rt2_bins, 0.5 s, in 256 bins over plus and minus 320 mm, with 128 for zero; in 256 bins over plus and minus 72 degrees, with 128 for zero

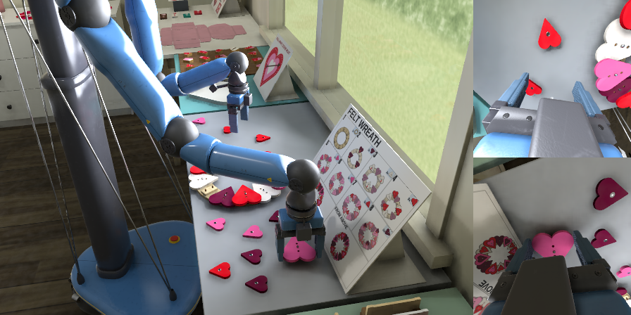R 586 -425 33, 0 0 -100, -98 -18 0, 82. L 379 180 66, 0 0 -100, -27 -96 0, 90. Base. Camera 551 -1211 795, -11 84 -53, 99 11 -4

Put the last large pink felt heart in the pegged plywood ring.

0 95 158 140 128 128 100 33 128 128 128 128 128 128 10 128 128 128
